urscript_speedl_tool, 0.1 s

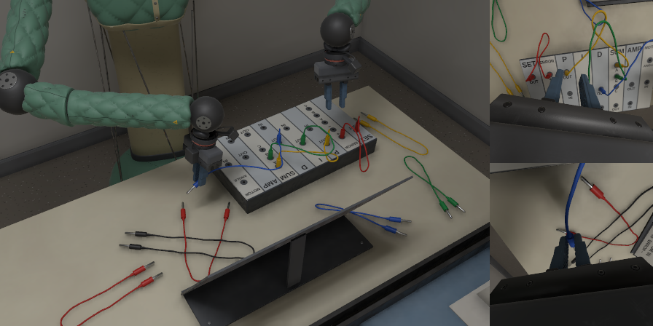R -124 1021 990, -13 98 -12, 64 0 -76, 12. L 252 906 1171, 6 97 -25, -98 0 -21, 29. Camera 1938, 0 70 72, 100 0 0

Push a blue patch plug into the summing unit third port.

speedl(in_tool([0.049, -0.010, -0.158, 0.02, 0.61, 0.86]), a=5) # right
rq_move(255) # right
speedl(in_tool([0.001, 0.001, 0.000, 0.00, 0.00, 0.00]), a=5) # left
rq_move(189) # left
